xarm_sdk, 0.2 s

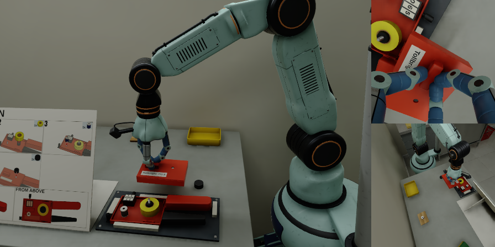R 417 93 100, 2 0 -100, 1 -100 0, 7, tips 0 -16 144, 5 8 142, -5 8 141. Camera 237 656 508, 13 -89 -44, -99 -13 -3
arm.set_servo_cartesian([417.1, 92.6, 99.6, -179.8, -0.9, 0.3])
arm.set_gripper_position(42)
arm.move_thumb(0.0, -15.9, 144.4)
arm.move_index(4.6, 7.8, 141.7)
arm.move_middle(-5.5, 7.8, 141.4)

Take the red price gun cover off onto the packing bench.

arm.set_servo_cartesian([412.7, 45.0, 99.6, -180.2, -0.7, 0.3])
arm.set_gripper_position(173)
arm.move_thumb(0.0, 15.4, 122.8)
arm.move_index(-23.3, -13.2, 112.6)
arm.move_middle(21.5, -12.2, 113.3)
